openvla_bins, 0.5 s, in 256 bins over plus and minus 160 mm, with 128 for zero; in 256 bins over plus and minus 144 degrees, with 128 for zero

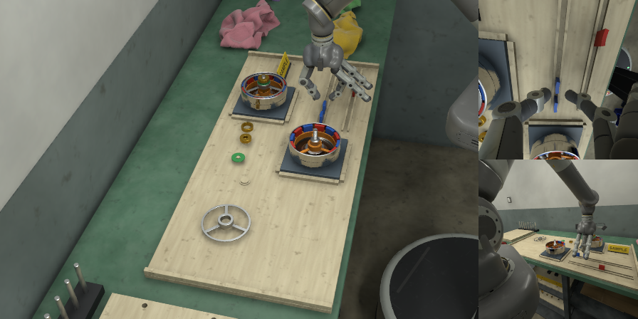R 250 -194 1825, 12 75 65, 97 7 -25, 24, tips 0 -25 176, 30 124 157, 0 23 178, -30 124 157. Camera 1174, -6 -74 -67

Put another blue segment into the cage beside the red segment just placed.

128 130 133 128 129 129 41 128 128 128 128 128 128 128 128 128 128 128 128
